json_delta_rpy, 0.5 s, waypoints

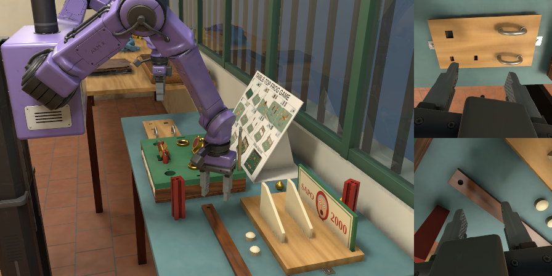R 454 -284 86, 0 1 -100, 80 -60 -1, 52. L 401 370 172, 0 0 -100, -20 -98 0, 69. Base. Camera 192 -1231 653, 22 90 -38, 97 -24 0

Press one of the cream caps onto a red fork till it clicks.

{"right": {"position": {"x": 55.6, "y": -162.0, "z": -40.3}, "rotation": {"roll": -0.6, "pitch": -0.2, "yaw": -21.3}}, "left": {"position": {"x": -0.1, "y": -0.1, "z": 0.1}, "rotation": {"roll": 0.1, "pitch": 0.0, "yaw": 0.0}}, "base": {"forward": -0.1, "left": 0.0, "turn_left": 0.0}}
